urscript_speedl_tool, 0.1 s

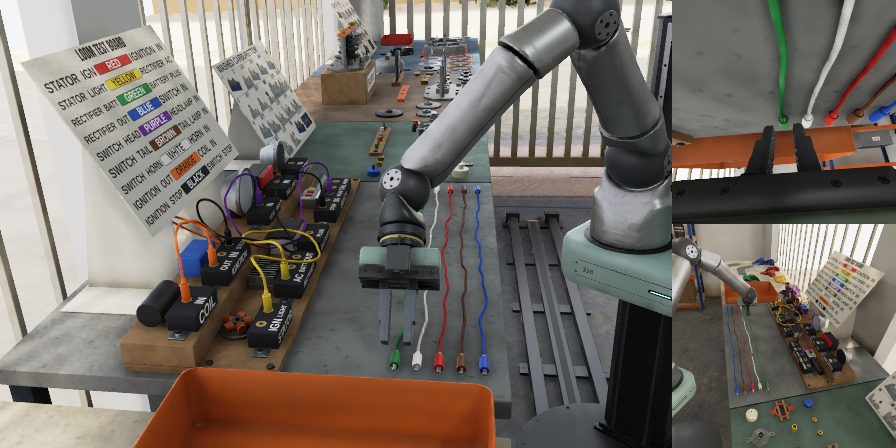R 55 497 791, -13 67 -73, 98 0 -17, 19. Base. Camera 527, -2 39 92, 100 5 0

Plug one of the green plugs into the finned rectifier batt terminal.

speedl(in_tool([-0.006, 0.000, 0.055, 0.00, 0.00, 0.00]), a=5)
rq_move(210)
set_base([0.000, 0.000, 0.00])
